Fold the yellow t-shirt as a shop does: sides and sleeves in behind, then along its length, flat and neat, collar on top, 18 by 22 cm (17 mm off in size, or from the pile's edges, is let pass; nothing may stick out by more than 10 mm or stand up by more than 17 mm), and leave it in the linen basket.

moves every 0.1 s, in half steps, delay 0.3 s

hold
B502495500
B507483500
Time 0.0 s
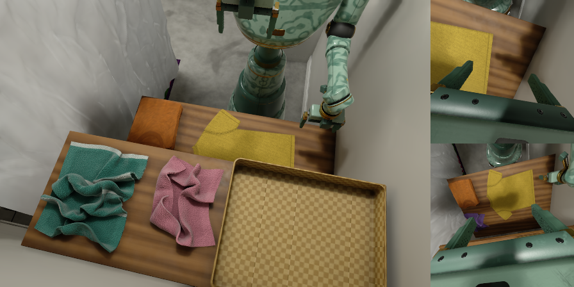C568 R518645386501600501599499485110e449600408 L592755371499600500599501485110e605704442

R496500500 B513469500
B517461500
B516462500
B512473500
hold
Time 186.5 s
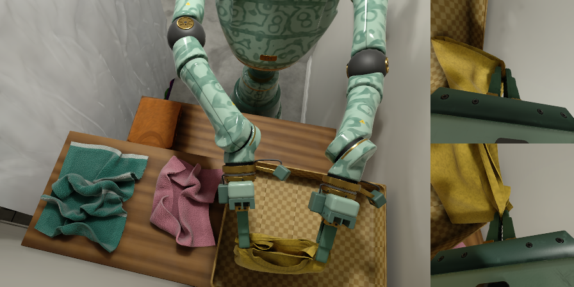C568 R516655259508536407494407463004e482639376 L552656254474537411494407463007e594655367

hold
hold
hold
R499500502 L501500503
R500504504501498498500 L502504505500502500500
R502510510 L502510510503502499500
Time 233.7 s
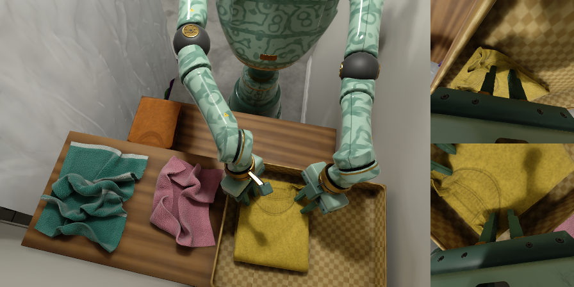C568 R524695291524592468438489422019e484645376 L555696287468592476536488407019e592661368

R501504494 L496504494
R501502492497500503495 L496504494496500498494
R504504491497500503495 L496504494496500498494
R503502493497500503500 L496504494496500498500
R502502494
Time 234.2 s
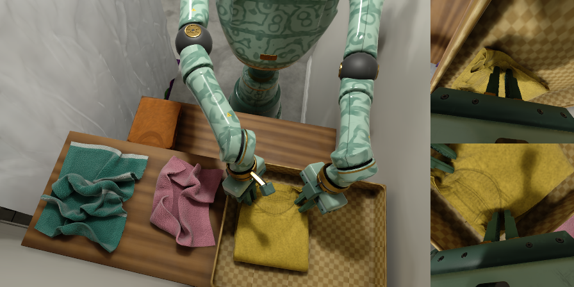C568 R524695290522591466439486422002e486645376 L554696286469591473536485408003e591661369

L496504498498500499500
hold
hold
hold
hold
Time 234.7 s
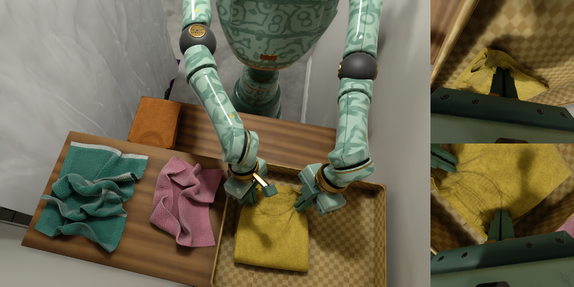C568 R525695288521591464439484423001e488645376 L554696285470591471536482408003e591662369

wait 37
R500496500 L500498500
R500490500 L500492500
R500482500 L500484500
R500478500 L499478502500500500495
R499474502 L501476503
R500476504 L501476503
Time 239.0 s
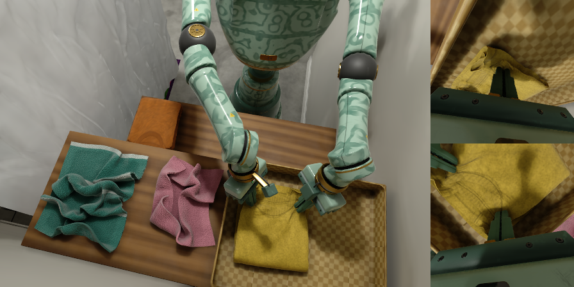C568 R525694288521591464439484423001e488644376 L554694285470591471536483408002e591661369

R500484504499500502495 L501484503
R499494502
hold
hold
hold
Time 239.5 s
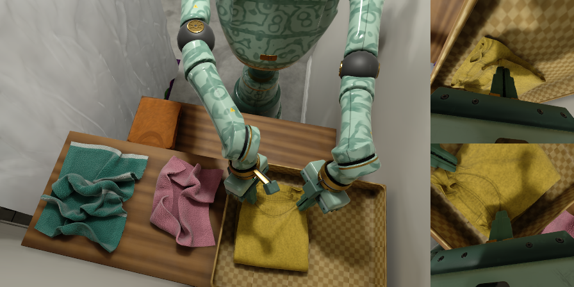C568 R524689289520591464439483423000e487642376 L554690285470591471536482408002e591659368

L499498502
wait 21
R500500504502500496518
R499500508504500495533
R497502512506500496500
R498506510506500496500
R499514508
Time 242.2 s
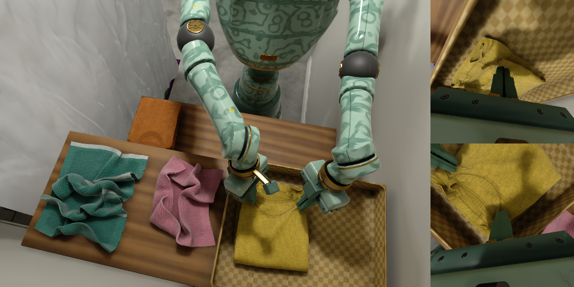C568 R524689289522591465439485422028e486642376 L554690285470591471536483408002e591659368

R499520506
R498522504501500498500
R499520502
R500516500
R502512501
